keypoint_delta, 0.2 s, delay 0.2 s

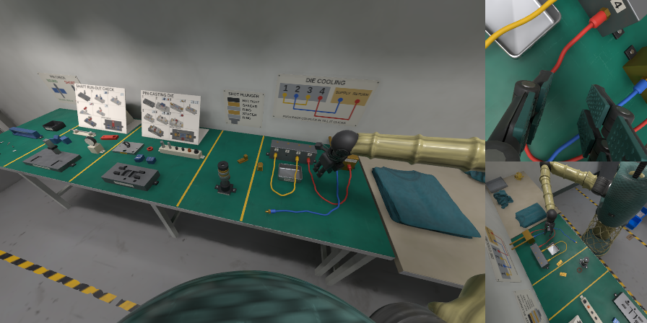R 368 555 542, 10 92 37, 92 -23 32, 40. Base. Camera 673, 0 68 73, 100 0 0

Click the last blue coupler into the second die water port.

R414501435505507474466496524 B500500500
